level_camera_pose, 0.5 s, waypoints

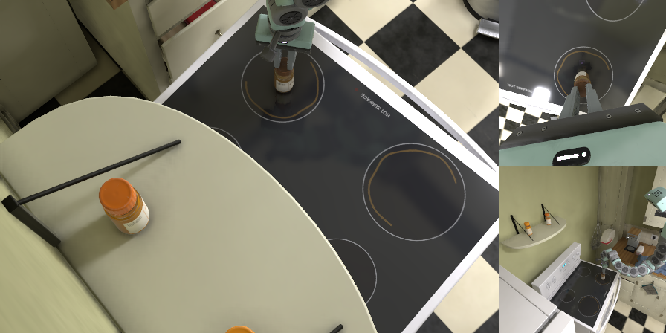R 28 1449 725, 0 100 0, -98 0 20, 16. Base. Camera 2479, -3 95 32, 100 3 0
R507862431500600500402500520016 B500500500

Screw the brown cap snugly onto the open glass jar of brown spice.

R507861431500600500402500520059
